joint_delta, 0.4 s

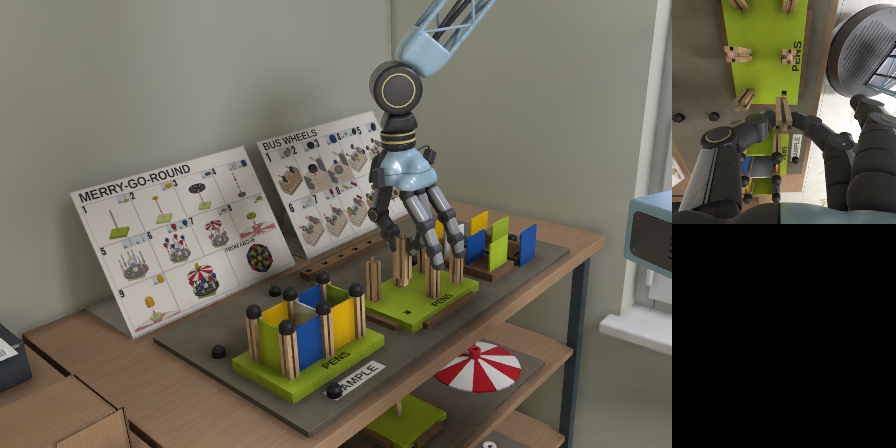R joints -1 47 41 110 -45 43 -133, 573 324 170, -4 -3 -100, -93 -37 4, 12, tips 0 -20 174, 30 95 176, 0 15 177, -30 94 176. Torso joints 619. Camera -377 848 627, 86 -36 -36, -40 -91 -5

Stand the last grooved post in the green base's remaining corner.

R483526476505474468518488t500532484i500500500m500454470r500500500
